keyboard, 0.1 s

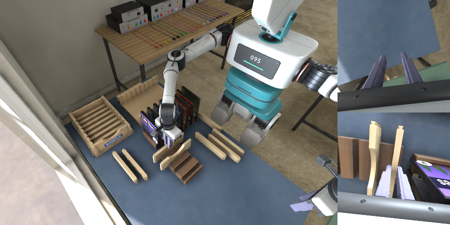R -9 844 500, 1 100 0, -67 0 74, 13. L 430 685 179, -6 99 11, 87 0 50, 38. Base. Camera 1693, -1 77 64, 100 1 0

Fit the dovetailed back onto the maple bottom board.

R> r3 x13
